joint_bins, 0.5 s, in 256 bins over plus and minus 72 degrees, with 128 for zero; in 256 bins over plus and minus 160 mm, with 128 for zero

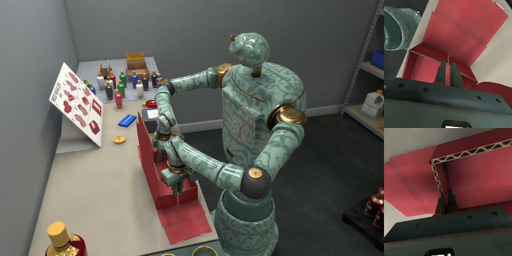R joints 79 33 -87 109 93 -103 111, 469 -118 17, 22 -1 -98, 4 100 0, 3. L joints 89 38 -87 102 118 -109 22, 478 162 73, 0 0 -100, 97 22 0, 12. Torso joints 336. Base. Camera 731 879 875, -33 -76 -56, -92 39 1

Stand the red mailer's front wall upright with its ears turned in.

126 128 128 126 126 130 126 0 130 128 127 128 130 127 132 28 128 128 128 128
